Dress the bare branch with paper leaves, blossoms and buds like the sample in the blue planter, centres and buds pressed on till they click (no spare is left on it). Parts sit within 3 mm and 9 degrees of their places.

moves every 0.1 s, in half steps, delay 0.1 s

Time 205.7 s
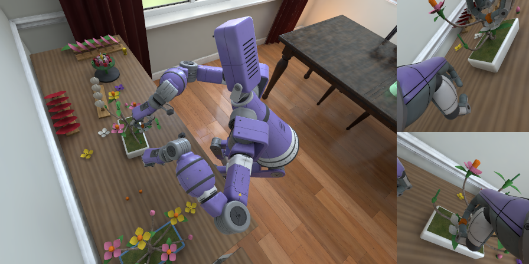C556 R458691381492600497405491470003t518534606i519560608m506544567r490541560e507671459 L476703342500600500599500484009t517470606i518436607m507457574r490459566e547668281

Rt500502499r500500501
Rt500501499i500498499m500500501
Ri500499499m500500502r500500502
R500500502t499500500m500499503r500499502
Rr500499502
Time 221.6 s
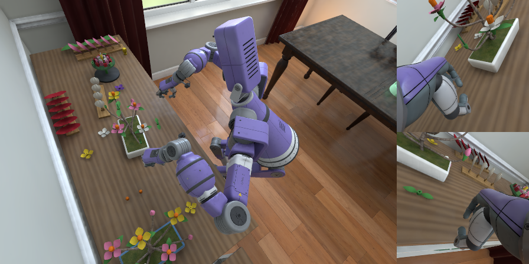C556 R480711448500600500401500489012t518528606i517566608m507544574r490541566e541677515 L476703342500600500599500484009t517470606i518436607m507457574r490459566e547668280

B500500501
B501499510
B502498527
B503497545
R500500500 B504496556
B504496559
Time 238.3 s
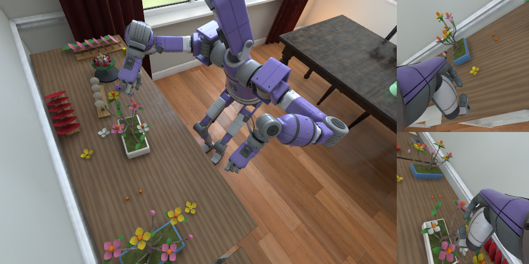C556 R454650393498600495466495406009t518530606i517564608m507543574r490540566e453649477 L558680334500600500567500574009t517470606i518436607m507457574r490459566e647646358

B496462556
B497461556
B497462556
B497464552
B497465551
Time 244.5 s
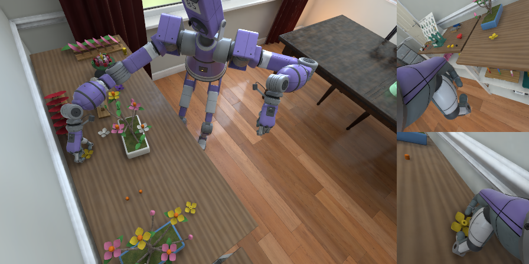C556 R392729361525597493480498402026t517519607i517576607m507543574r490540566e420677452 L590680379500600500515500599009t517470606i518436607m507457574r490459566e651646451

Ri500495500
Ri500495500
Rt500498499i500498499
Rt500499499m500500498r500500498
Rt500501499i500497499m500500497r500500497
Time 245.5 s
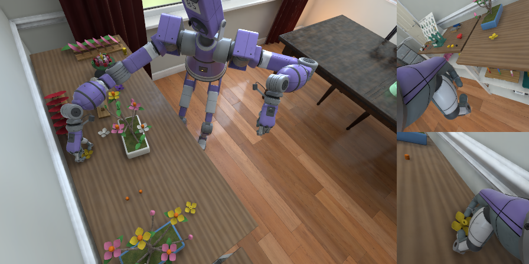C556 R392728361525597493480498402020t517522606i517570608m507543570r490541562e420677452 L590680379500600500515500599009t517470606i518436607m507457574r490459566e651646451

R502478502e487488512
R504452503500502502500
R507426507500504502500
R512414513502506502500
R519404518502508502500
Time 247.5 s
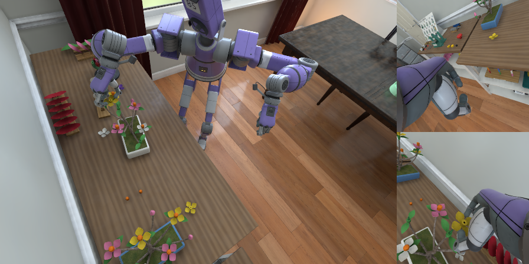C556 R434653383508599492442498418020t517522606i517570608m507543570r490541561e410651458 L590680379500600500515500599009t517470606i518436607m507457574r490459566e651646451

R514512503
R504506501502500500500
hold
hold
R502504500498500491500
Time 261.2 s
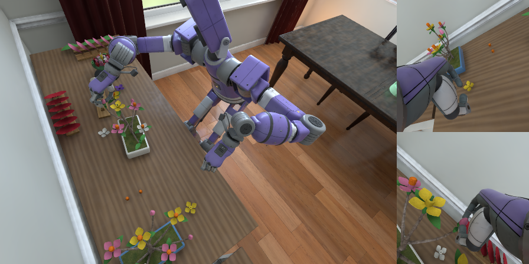C556 R419668392485598484434478428005t517532607i518561608m506544569r490541562e430659485 L534680332500600500569500573009t517470606i518436607m507457574r490459566e625646358

R500512500
R500510500
R500508500
hold
R500502500
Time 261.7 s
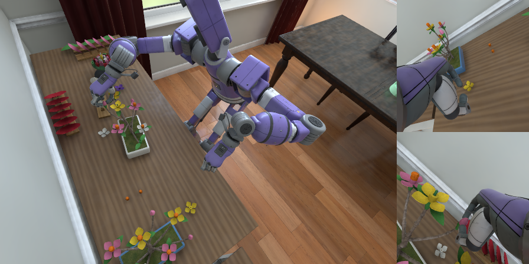C556 R419670392485598485434479428005t517532606i518561608m506544569r490541562e430660485 L534680332500600500569500573009t517470606i518436607m507457574r490459566e625646358

hold
hold
Rt500501500i500499500
Rt500500501i500499500
Rt500499500i500501500
Rt500498500i500502500
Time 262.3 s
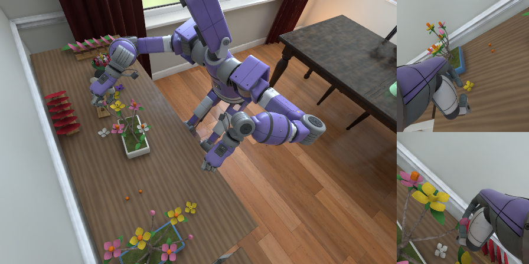C556 R419670392485598485434479428006t517532607i518561608m506544569r490541562e430660485 L534680332500600500569500573009t517470606i518436607m507457574r490459566e625646358

Rt500497501i500503500
Rt500497500i500503500
Rm500500501r500500501
Rm500500503r500499503
R500486500m500500504r500499503
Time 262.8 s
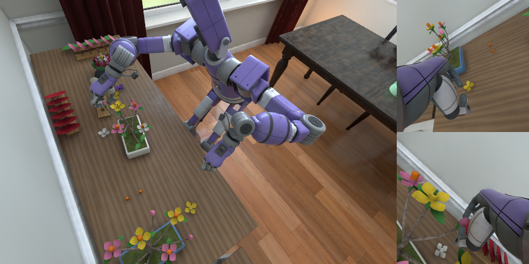C556 R419671392485598485434479428011t517528607i518565608m506544570r490541562e430660485 L534680332500600500569500573009t517470606i518436607m507457574r490459566e625646358

R500462500r500500503
R502458502505500495500
R508476510513500486500m500500501r500500501
R511494515518500481500
R511500515519500479500
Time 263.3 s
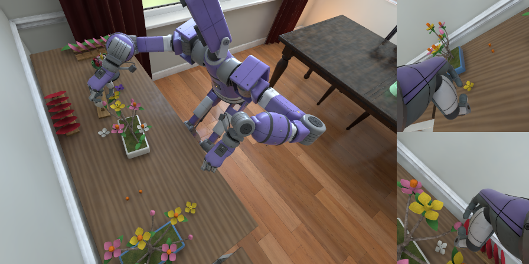C556 R420664394491599491433488427011t518528607i518565608m506544574r490540566e430656482 L534680332500600500569500573009t517470606i518436607m507457574r490459566e625646358

R508500512513500484500
R505502505507500493500
R502506502
R500508500
R498512500
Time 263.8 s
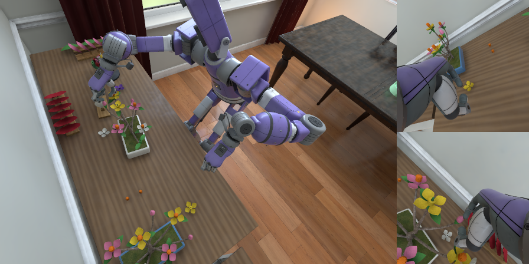C556 R422665396500600500432500426011t518528607i518565608m506544574r490540566e430654479 L534680332500600500569500573009t517470606i518436607m507457574r490459566e625646358

R496516499
R496520499
R496524499i499502501
R498526502
Ri498504505
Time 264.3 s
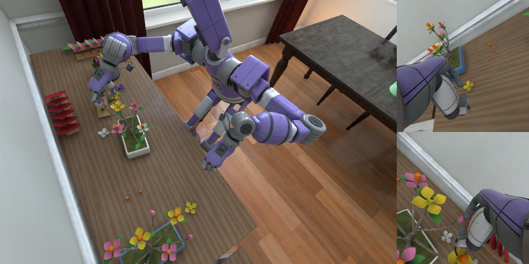C556 R421667396499600498432498426010t518528607i518563604m506544574r490540566e430655480 L534680333500600500569500573009t517470606i518436607m507457574r490459566e625646358

Ri498505506
Ri498505507
R498522502i498506508
R498512502i498507508 L495510493500496500500
R498494502i497507508 L490526480500490500500
R493484507i497508507e498482500 L483544462500482500500
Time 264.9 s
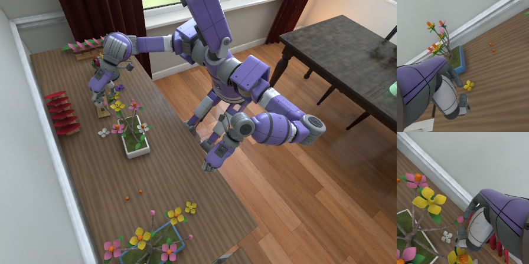C556 R422666396499600499433498426011t518528607i518564607m506544574r490540566e430656480 L534681331500600500567500574009t517470606i518436607m507457574r490459566e624646358

R483484515 L478556449500474500500
R470490529i500500499 L477564442498470500500
R456500544i501495496 L477568440498470500500
R451506551i501495496 L476572438498468502500
R456504544i501497497 L476570438498468502500
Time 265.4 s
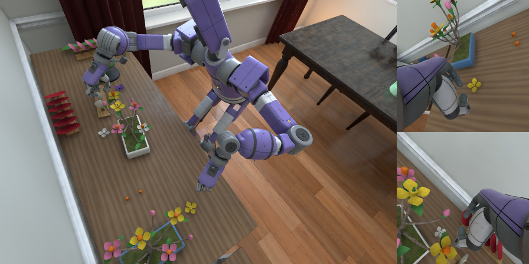C556 R414664404500600500432500426013t517528607i517567610m506544574r490540566e429653485 L528698317500600500546500589009t517470606i518436607m507457574r490459566e615655351

R474502529 L477570440498470500500t500507501i499494500
R487500514 L479570443498470500500t499511501i498489500
L482562456498474500500t499509500i499490500
L490550471498480502500t499506500e472524496
L495534485498486502500e484514499
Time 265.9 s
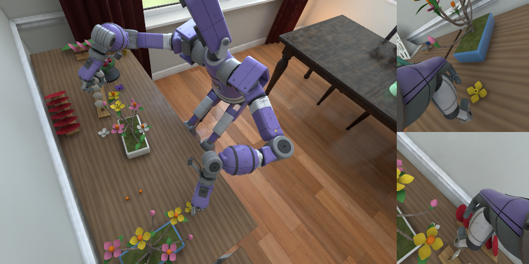C556 R409664409500600500433500426012t517528607i518566608m506544574r490540566e430654491 L522715303500600500522500598024t516480607i516425608m507457574r490459566e602668347

Lt500501500e492504498
hold
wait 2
L500500500
L498504500
L488516500
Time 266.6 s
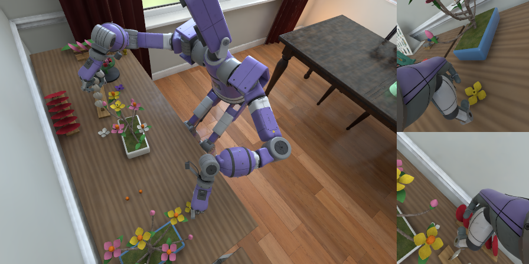C556 R409664409500600500432500426012t517528607i518566608m506544574r490540566e430654491 L522718302499600498517502598026t516482607i516424608m507457574r490459566e600670347

L478530498
L482536498
L490532498
L496528499
L500522500
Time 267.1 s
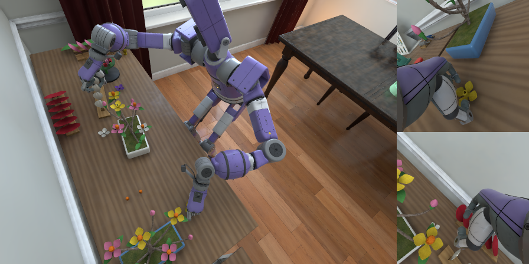C556 R409664409500600500432500426012t517528607i518566608m506544574r490540566e430654491 L518725301500600499518501598026t516482607i516424608m507457574r490459566e596674347

L500512502
L500504500
hold
Lt500497500i500503500
Lt501495500i501505500
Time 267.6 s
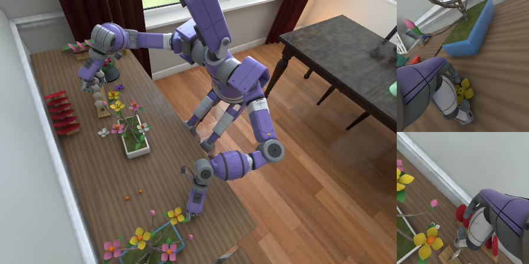C556 R409664409500600500432500426012t517528607i518566608m506544574r490540566e430654491 L518728301499600499518502598026t516482607i516424608m507457574r490459566e596675347

hold
Li500505500
Lt500502499i500501499
Lt499501499i500501499m500500498r500500498
Lt499498499i500502499r500500497
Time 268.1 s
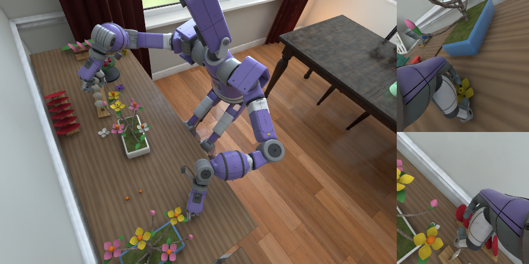C556 R409664409500600500432500426012t517528607i518566608m506544574r490540566e430654491 L518728301499600498518502598021t517479607i517429608m507457574r490459566e596675347

Lt500498500m500500497
Li500502500r500500498
Lm500500498
hold
hold
hold
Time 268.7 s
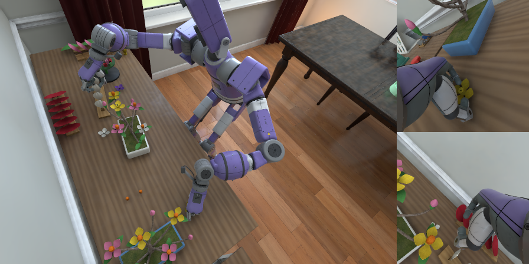C556 R409664409500600500432500426012t517528607i518566608m506544574r490540566e430654491 L518728301499600498518502598020t517478606i517430607m507457570r490459562e596675347

hold
L502502502
hold
L500502500
hold
hold
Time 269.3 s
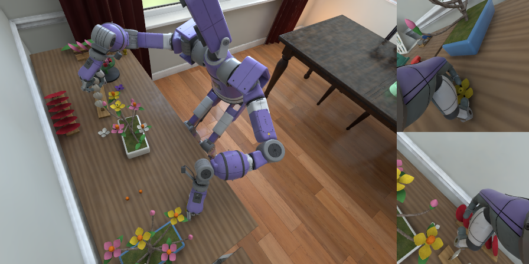C556 R409664409500600500432500426012t517528607i518566608m506544574r490540566e430654491 L518728301499600498518502598020t517478606i517430607m507457570r490459562e596675347

Le499490496
Le500476492
Le498468489
Le498468489
Le496468489
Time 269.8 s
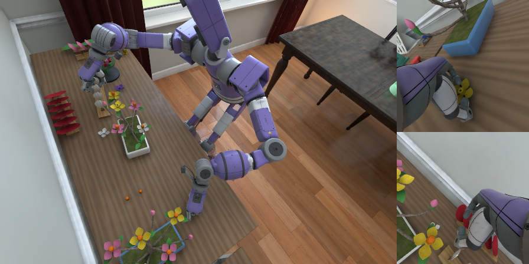C556 R409664409500600500432500426012t517528607i518566608m506544574r490540566e430654491 L518728301500600498518502598020t517478606i517430607m507457570r490459562e596670346

Le496470491
Le497472493
Le493470493
Le493472493
hold
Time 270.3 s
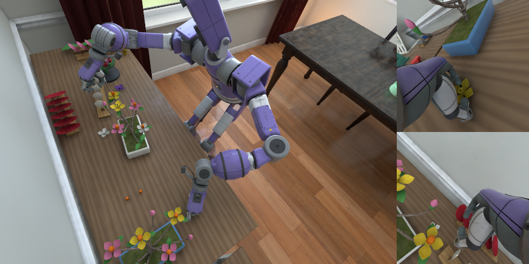C556 R409664409500600500432500426012t517528607i518566608m506544574r490540566e430654491 L518728301499600498518502598020t517478606i517430607m507457570r490459562e595662344

Lt499499500i500502500
hold
hold
L497482504500502500500
L492462509
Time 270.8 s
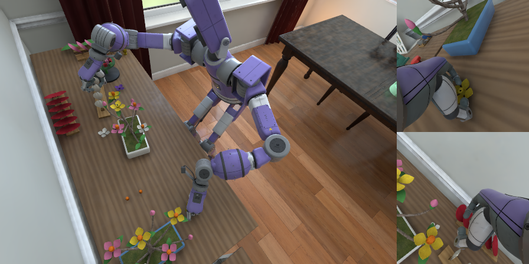C556 R409664409500600500432500426012t517528607i518566608m506544574r490540566e430654491 L518728301500600499518502598019t516477606i517430607m507457570r490459562e595660343

L477446524500504500500t501498499i501502499
L459440541500506500500
L446436552500506500500e469478490
L439436559500506498500
L436438565500506498500
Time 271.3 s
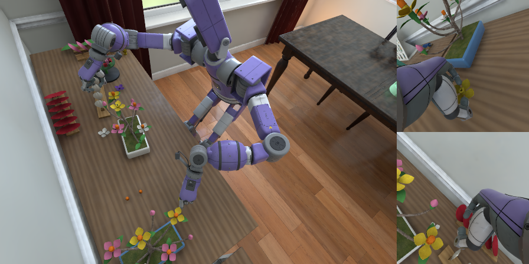C556 R409664409500600500432500426012t517528607i518566608m506544574r490540566e430654491 L509713311499600498522502598019t517477606i518430607m507457570r490459562e592656342

L436442565500506500500
L434442566500506500500
L433442568
L435448566500504500500e424476501
L434448566500506500500e422472504
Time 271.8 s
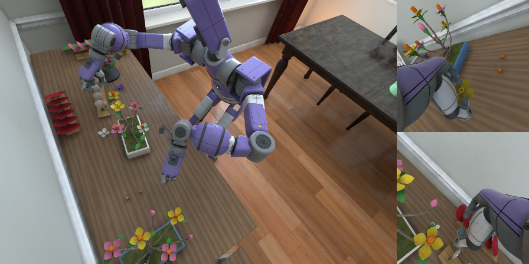C556 R409664409500600500432500426012t517528607i518566608m506544574r490540566e430654491 L491697329500600498527502596019t517477606i518430607m507457570r490459562e575653340

L431450568e416474510
L431452570502504500500e415478515
L431454570502506500500e418478520
L431458570500506500500e417476526
L434468566500506500500e420482531
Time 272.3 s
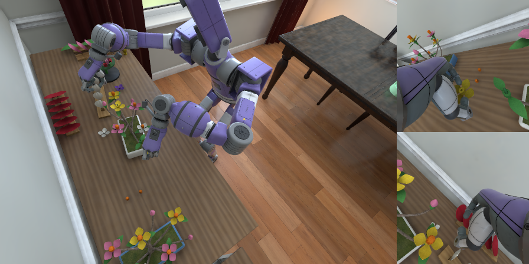C556 R409664409500600500432500426012t517528607i518566608m506544574r490540566e430654491 L472684348499600499531501595019t517477606i518430607m507457570r490459562e552646343

L438476563500508500500e430474533
L456496546500506500500e456472524
L474510527500504502500e474484515
L487510512
L495506503500502500500
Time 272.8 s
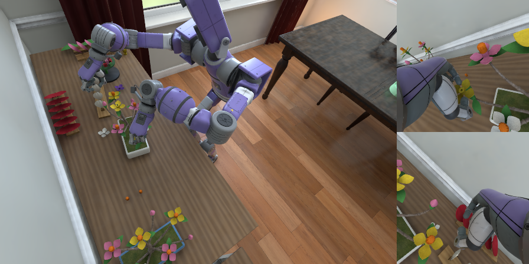C556 R409664409500600500432500426012t517528607i518566608m506544574r490540566e430654491 L460681360499600498536502593019t517477606i518430607m507457570r490459562e537640350

hold
hold
L502502500509498506500
L502506500516498511500
L502506498513498509500
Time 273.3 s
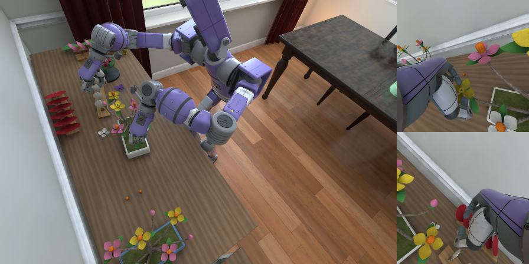C556 R409664409500600500432500426012t517528607i518566608m506544574r490540566e430654491 L460682361497600502536499593019t517477606i518430607m507457570r490459562e537641350

L500508498
L500510500
L500514500
hold
hold
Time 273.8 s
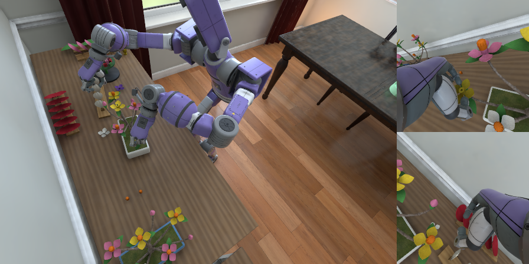C556 R409664409500600500432500426012t517528607i518566608m506544574r490540566e430654491 L460684361494600506535496594018t517476606i518430607m507457570r490459562e539643348

hold
L500504500
L500508500
L500512500
L500514500
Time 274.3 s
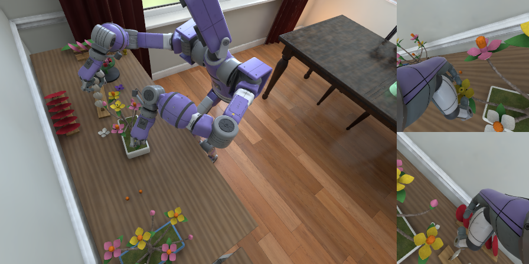C556 R409664409500600500432500426012t517528607i518566608m506544574r490540566e430654491 L460686361494600506535496594019t517477606i518430607m507457570r490459562e539644348

L500516500
L500516500i500503500
L500512500t499501500i499501500m500500501r500500501
Lt499503500i499497500m499500503r500500503
Lt499505501i499495501m499500504r500501504
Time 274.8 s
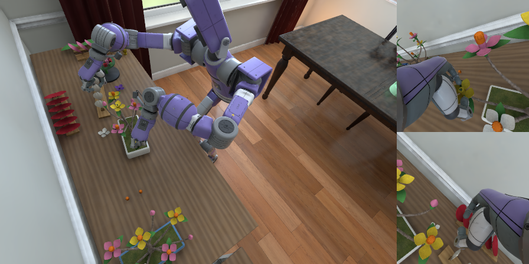C556 R409664409500600500432500426012t517528607i518566608m506544574r490540566e430654491 L460688361494600506535497594019t517477606i517430607m507457570r490459562e540646348

Li499495501m500500504
hold
Lt500501500i500499500
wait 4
L500498500
hold
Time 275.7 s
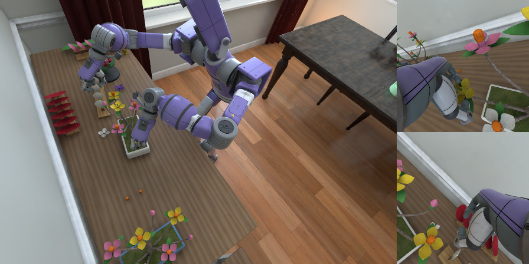C556 R409664409500600500432500426012t517528607i518566608m506544574r490540566e430654491 L460688361494600506535496594027t516482607i516425608m506457575r490460566e540646348

hold
hold
L500482500t501494500i501506500
L501464496498502500500t501488500i501511500
L506460483496504499500t500498499i500502499m500500499r500499499
L513472464496508499500i500501500r500499500e527478489
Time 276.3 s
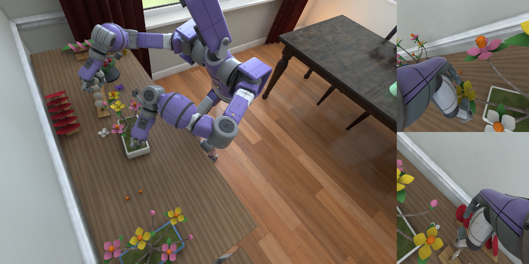C556 R409664409500600500432500426012t517528607i518566608m506544574r490540566e430654491 L460684360494600505536497593018t517477607i517430608m506457575r490460566e540644348

L519492437494512499500t500499500i501504500
L521510417492516500500i500505500r500500501
L518530410494516501500i500504500m500500501
L514544409494516499500t500496500
L510556412494516499500i500501500
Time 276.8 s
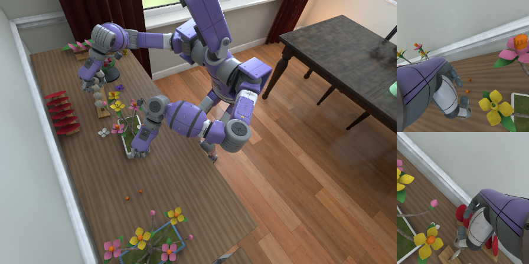C556 R409664409500600500432500426012t517528607i518566608m506544574r490540566e430654491 L464684343495600501546502589013t517474607i517435608m507457574r490459566e551644343

L504562419494516501500t500501500e530528492
L502570429496516501500t500500499i500502499m500499498r500500498e524528495
L501578435496516501500t500499500i500501500m500499500r500501500e517536497
L499588447494516501500t500498499i500502499m500500499r500500499e512540500
L496588458493516503500t501499500i500499500m500500501r500500501e508536502
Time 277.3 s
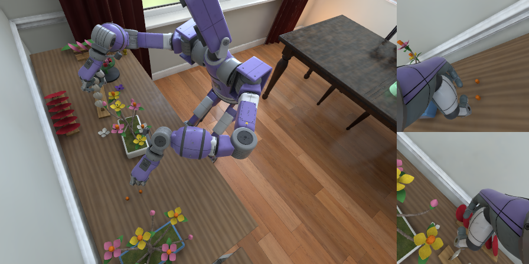C556 R409664409500600500432500426012t517528607i518566608m506544574r490540566e430654492 L466701322496600497559505580010t517471606i518437607m507456573r490460565e559652341

L497572477495512503500e504532503
L500556490498510502500
L498528498
L500510500
hold
